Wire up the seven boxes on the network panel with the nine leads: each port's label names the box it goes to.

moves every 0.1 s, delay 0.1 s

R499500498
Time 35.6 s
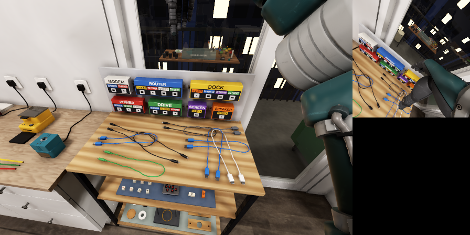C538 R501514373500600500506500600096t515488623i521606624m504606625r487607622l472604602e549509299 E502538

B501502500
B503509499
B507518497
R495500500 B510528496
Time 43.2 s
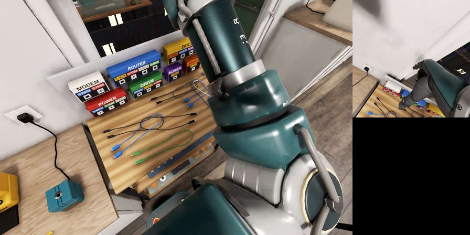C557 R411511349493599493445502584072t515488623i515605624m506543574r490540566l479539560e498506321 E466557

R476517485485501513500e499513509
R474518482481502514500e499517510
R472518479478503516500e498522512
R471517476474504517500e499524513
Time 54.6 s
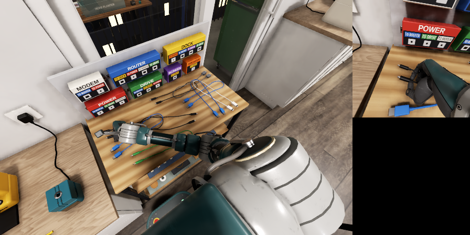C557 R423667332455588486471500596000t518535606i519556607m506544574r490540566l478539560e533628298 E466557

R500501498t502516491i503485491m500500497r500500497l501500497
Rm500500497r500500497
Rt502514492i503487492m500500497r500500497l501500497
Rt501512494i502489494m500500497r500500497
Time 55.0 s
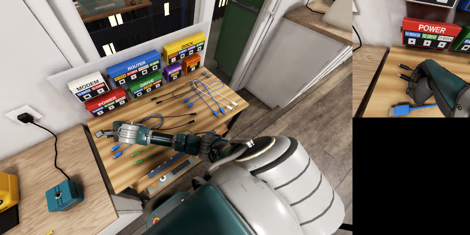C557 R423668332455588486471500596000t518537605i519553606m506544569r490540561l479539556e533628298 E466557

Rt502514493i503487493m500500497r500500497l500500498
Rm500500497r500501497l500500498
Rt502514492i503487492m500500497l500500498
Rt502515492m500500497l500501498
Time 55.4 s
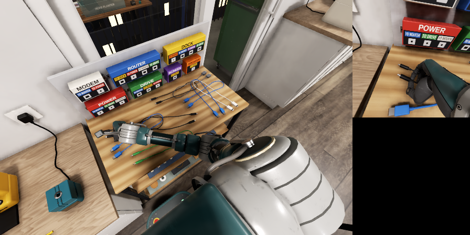C557 R423667332455588486471500596000t518537606i519553607m507544565r491540558l479539553e533628298 E466557

R500496499m500501498r499501499
R500486499
R501478499501504500500t502513493i503488493m500501499r500501499l500501499
R504477499501510500500t501509496i502492496r500501499
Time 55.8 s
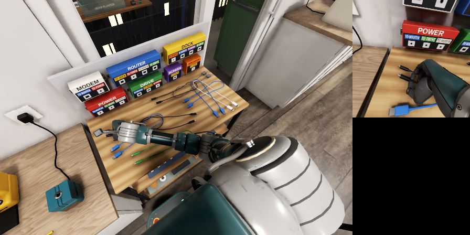C557 R423662332455588488473500596000t518538606i519553607m507545563r490541557l478541552e533628298 E466557

R506479499500515500500t501507496i502493496l500501499
R507481500500518499500t501508496r500501499
R509485502500518498500t501510495i498491495e489504490
R511487503500518498500t502511494i499490494e490503492
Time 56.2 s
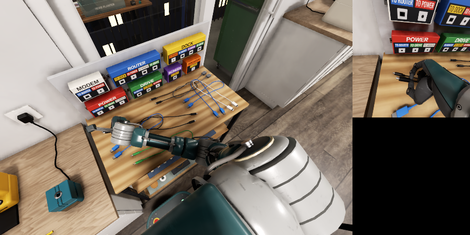C557 R426655332454589498495500600000t517537606i522553608m507545563r490542556l478542551e531630294 E466557

R513489504500519499500t502510495i497492495e490503492
R514492504500519499500t503511494i497491494e493500499
R514494505500518499500t503512493i501488492e494498505
R515496507501518498500t503508496i502492495r499501500e492499501
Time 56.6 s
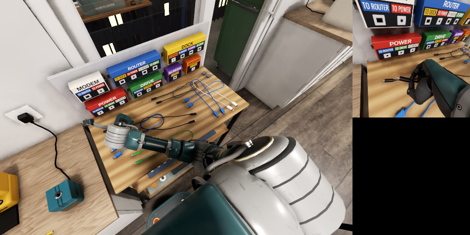C557 R433651336456589511526500597000t516538606i519553608m507545563r490543556l478542551e527630292 E466557

R514498508500519498500t502507497i501493496e490501495
R514500508500519499500i500492495e489501494
R513501509500518499500t502507497i500493496
R512503510499518499500
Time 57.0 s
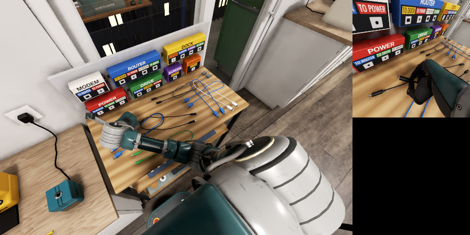C557 R440651340463590523552500586000t516538606i519553608m507545563r490543556l478542551e522631290 E466557

R510504512499519499500
R509505513500519498500
R506505513500518498500
R503505514499518499500
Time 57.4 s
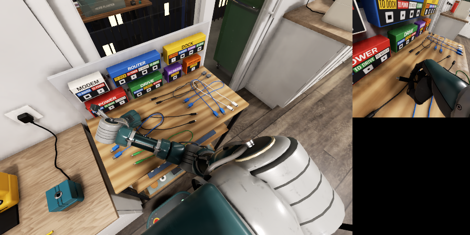C557 R444653346472591531573500568000t516538606i521553608m507545563r489543556l478542551e515630288 E466557

R500505516500516500500
R496505517500512500500
R494504517500507499500e484491510
R492503515e488491511
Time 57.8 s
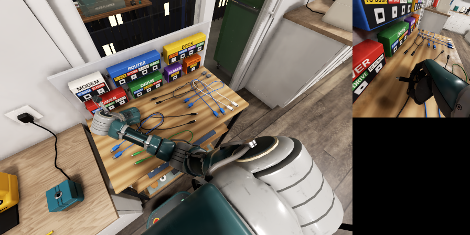C557 R443655354479591535585500553000t516538606i521553608m507545563r489543556l478542551e507627291 E466557

R493501511
R495500506
R497499503
R498499501
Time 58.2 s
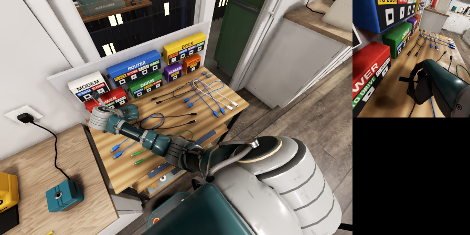C557 R441656358479591535585499553000t516538606i521553608m507545563r489543556l478542551e504625293 E466557

hold
hold
hold
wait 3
R496499502500504500500
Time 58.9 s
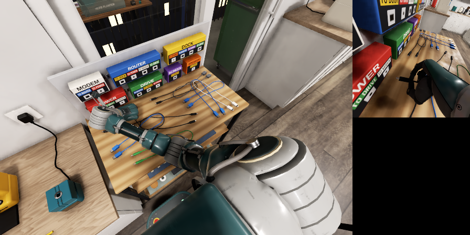C557 R441656359479591535585499553000t516538606i521553608m507545563r489543556l478542551e504625293 E466557

R493498505499508500500e485489509
R491497505499510500500e482485514
R493497504499512500500e481483513
R494497503499512500500e482484510
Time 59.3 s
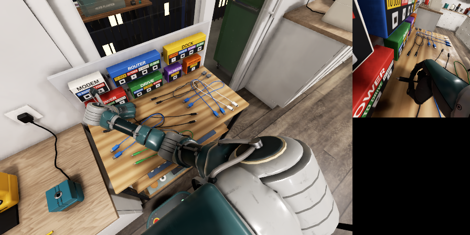C557 R438655361484592537592500540000t516538606i521553608m507545563r489543556l478542551e497619297 E466557

R495497502499509500500e485486508
R496498501500505500500e490490507
R497498501500502500500e494492507
Re497495506
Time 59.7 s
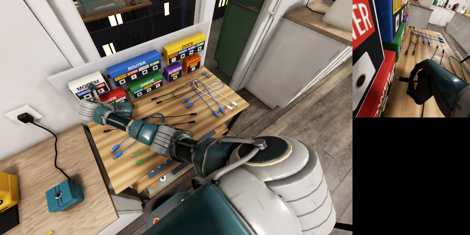C557 R437655362487592537595500532000t516538606i521553608m507545563r489543556l478542551e493616300 E466557

R500499500
R500499500500500500500
hold
hold
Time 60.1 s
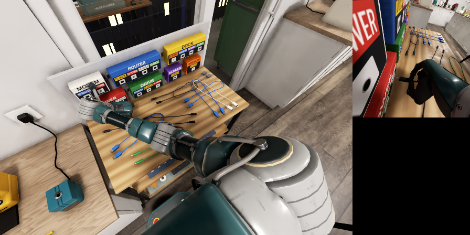C557 R436654363487592537595501531000t516538606i521553608m507545563r489543556l478542551e493614301 E466557

hold
hold
R499500499500501499500e498495505
R498500500e497493507
R498499502e497493507
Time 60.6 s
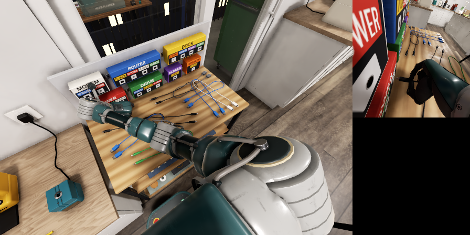C557 R436654363488592537595500530000t516538606i521553608m507545563r489543556l478542551e492613303 E466557

Re498495505
R499499501
R498499502e497494506
R497499502e497493507
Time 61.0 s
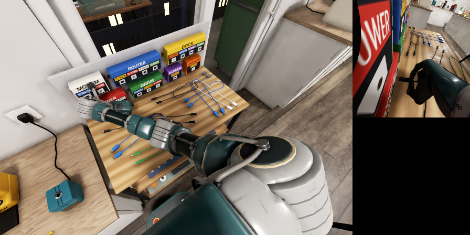C557 R435654364488592537595500530000t516538606i521553608m507545563r489543556l478542551e492611305 E466557

R498499502t502508496i500492495e498493506
R498499502t503509495i500490494e498494506
R500499499t504511494i501489493e499501498
hold
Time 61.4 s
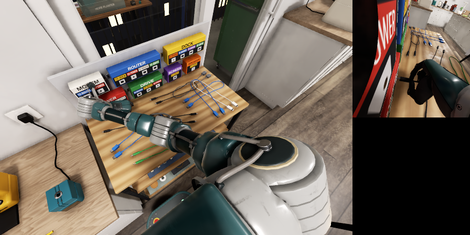C557 R435655365489592537595500530000t515538606i521553608m507545563r489543556l478542551e491610307 E466557

hold
R500499499
hold
hold
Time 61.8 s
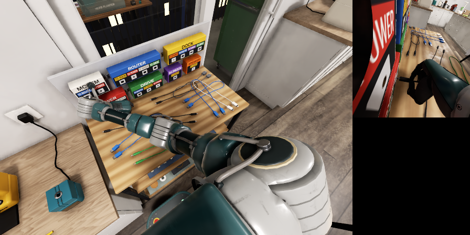C557 R435655364488592537595500530000t515538605i519553608m507545563r489543556l478542551e492611306 E466557

R502499497t503506497i501493496m500500499
R503499496e503500503
R502500496t503507497e503499503
R501499497
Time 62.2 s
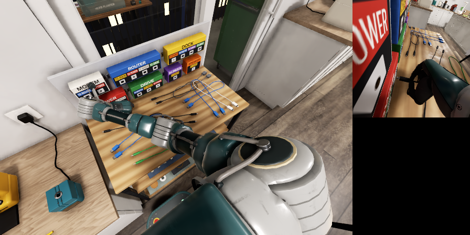C557 R436654364488592537595500530000t516538606i519553608m507545562r489543556l478542551e493611306 E466557

hold
hold
hold
R500500499500499500500
R500501500500497500500
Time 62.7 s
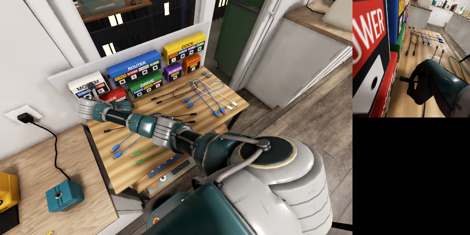C557 R436654363488592537595500530000t516538606i519553608m507545562r489543556l478542551e493611306 E466557

R500501500500497500500
R499500501
R498499501
R498499501
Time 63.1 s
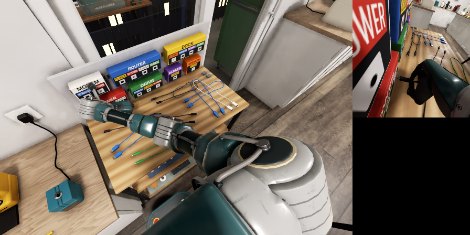C557 R436655364487592537594500533000t516538606i519553608m507545562r489543556l478542551e494611306 E466557

R498499502
R498499502
R498498502i502492495m500500501
R498498502t503509496i502490494
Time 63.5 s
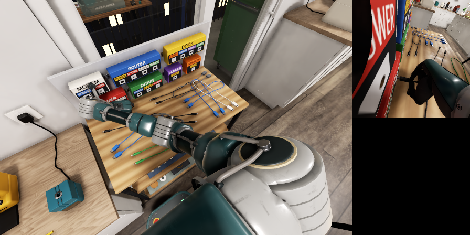C557 R435655365487592536594500533000t515538606i519553608m507545562r489543556l478542551e493611307 E466557

R500500499t504511494i502488492
R499499498t504512494i501487492
R499498499
R499498499
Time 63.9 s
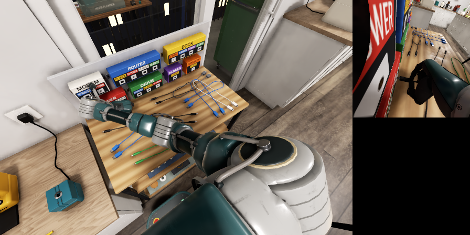C557 R435655365487592537594500533000t516538606i520553608m507545563r489543556l478542551e493611307 E466557

hold
hold
R499495500500498500500t503513493i502487491
R499493501501497500500t505518489i504482487
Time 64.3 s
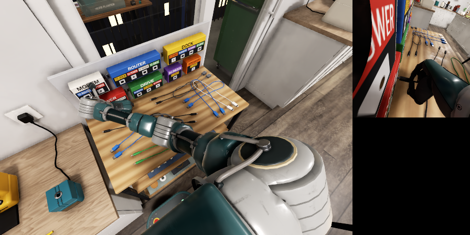C557 R435655365487592536594500534000t515538606i519553608m507545563r489543556l478542551e494611307 E466557

R498494503502496501500t505520487i504480485
R496497504502495501500
R495498505502495501500t506520487i505480484
R494498505502496501500
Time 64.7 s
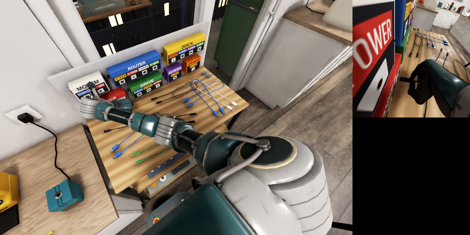C557 R435654366484592537592500539000t514539605i519553609m507545563r489543556l478542551e495611308 E466557

R494498505502496501500
R492497505502495501500
R491497506502495501500
R492498506502495501500
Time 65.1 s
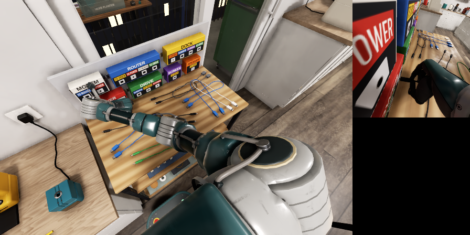C557 R433654368482591538590500544000t514540605i519554609m507545563r489543556l478542551e496612309 E466557

R493497505
hold
R492496506501498501500
hold
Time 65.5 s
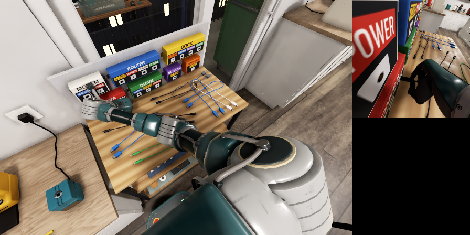C557 R433654368480590538588499547000t513540604i519554609m507545563r489543556l478542551e496612309 E466557

hold
R494496503t506516490i504481486
R497496500t506514492i504483488
R498497497t506513493i504484489
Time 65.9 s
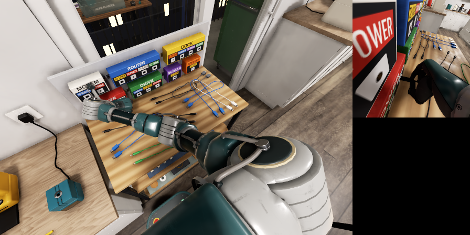C557 R433654368480590539588500547000t514540605i519554609m507545563r489543556l478542551e497612309 E466557

R500497495t505512494i503485490
R500497495i503486491
Rt504511494
hold
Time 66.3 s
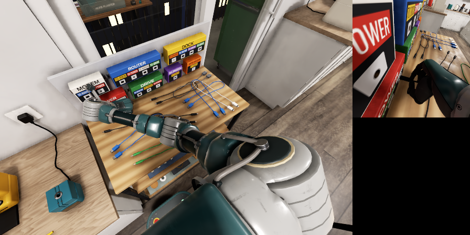C557 R434654366479590538588500548000t516539606i519554609m507545563r489543556l478542551e500614307 E466557

Rt503511494
Ri503487491
hold
R500499498t503511494
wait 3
R500499499
hold
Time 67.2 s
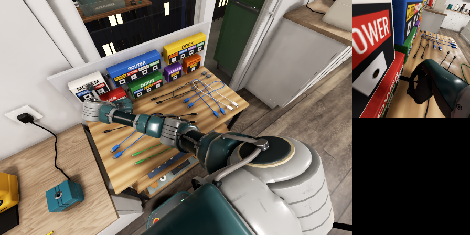C557 R434654366479590538588500548000t516539606i519554609m507545563r489543556l478542551e500614307 E466557

hold
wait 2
R500498498t502509495i502490493m500500501r500499501l500500501
R501498497t502501498i501498496m500499505r501498503
R501497497t501493500i499507498m500500506r500499505l501498505
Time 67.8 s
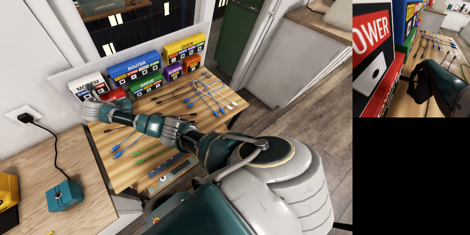C557 R435654366479590538588500548000t517539606i521555610m507545564r490542557l478542552e500614307 E466557

Rt500491501i497509498m500498508r500498508l501498507
Rt500491502i498510500m500499507
Rt500496501i499505500r500499504l500499504
Ri499501500r500500502l500500502
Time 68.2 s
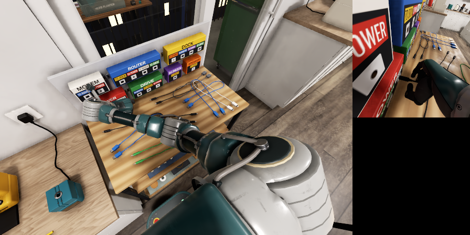C557 R434653366479590539588500548010t517529607i518565608m507543574r490540565l478539559e500614308 E466557

hold
Ri500499500
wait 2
R500498499
R500494498
R501489497
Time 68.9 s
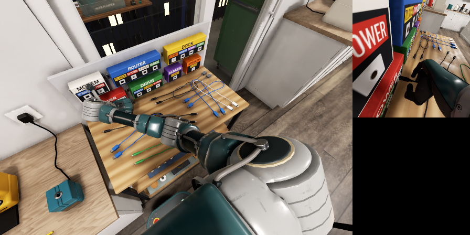C557 R435652366479590539588500548010t518529607i518565608m507543574r490540566l478539560e500614308 E466557

R505485491
R511481484
R515483478
R515488475e508519479
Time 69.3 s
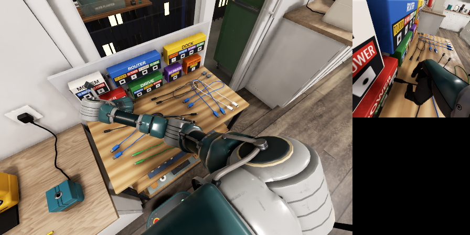C557 R439645360479590539588500548010t518529607i518565608m507543574r490540566l478539560e505616308 E466557

R513494477e501525464
R511497482e498519467
R507499490500501499500e498510480
hold
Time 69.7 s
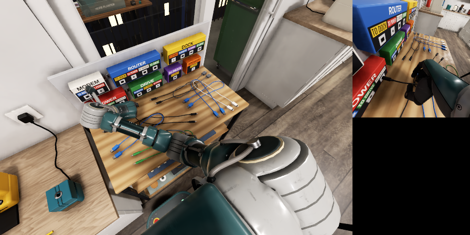C557 R443643353479590538588500548010t517529607i518565608m507543574r490540566l478539560e505624296 E466557

R500500499
hold
hold
hold
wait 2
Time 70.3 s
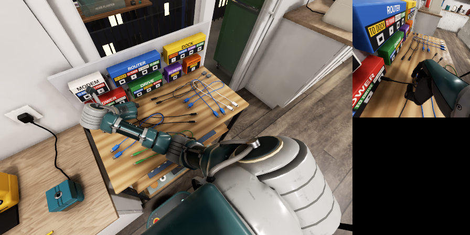C557 R443643353480590538588499547010t517529607i518565608m507543574r490540566l478539560e505624295 E466557

hold
B500502500
B497510500
B494524500
B491536501
B490540501
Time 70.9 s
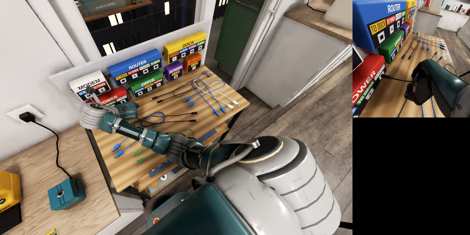C557 R443643352480590538588500547010t518529607i518565608m507543574r490540566l478539560e503624293 E466557

B492532501
B496516500
hold
hold
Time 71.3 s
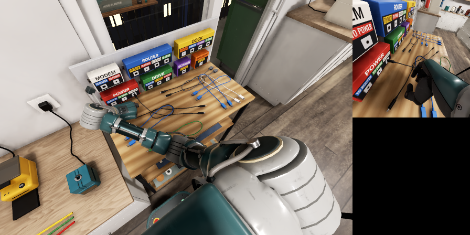C556 R444643353480590539588499547010t518529607i518565608m507543574r490540566l478539560e507624297 E466557

hold
hold
hold
hold
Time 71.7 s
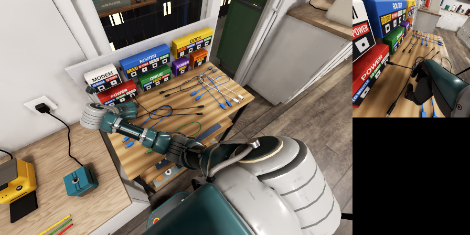C557 R443643353480590538588500547010t518529607i518565608m507543574r490540566l478539560e505624295 E466557

hold
hold
R497505500500498500500t500502500i500499500
R493509501500496500500t500502499
